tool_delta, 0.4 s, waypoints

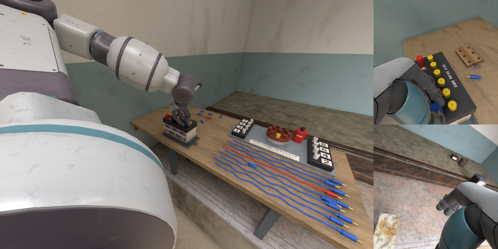R 678 138 -72, 0 100 0, 94 0 33, 119, tips 21 -14 152, 30 130 154, 6 130 155. L -8 351 602, 34 93 13, 74 -18 -65, 7, tips 23 -41 153, 34 -69 153, 9 -69 150. Base. Head 70 31. Camera 497, 0 52 86, 100 0 0

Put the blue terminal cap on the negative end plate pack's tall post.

R502501500500500500500 L499501496499499499493t501478493i498507498m500504500 B500500500
